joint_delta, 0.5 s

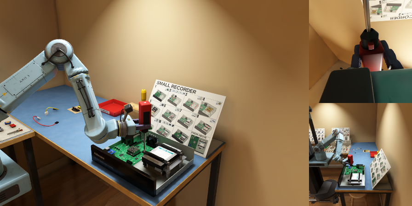R joints 4 53 -45 123 21 -91 -117, 558 -355 206, 86 -51 -6, 51 86 0, 41. Torso joints 537. Base. Camera -118 -935 656, 72 58 -37, 63 -78 2

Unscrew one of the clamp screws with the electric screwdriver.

R570504467407397551538491
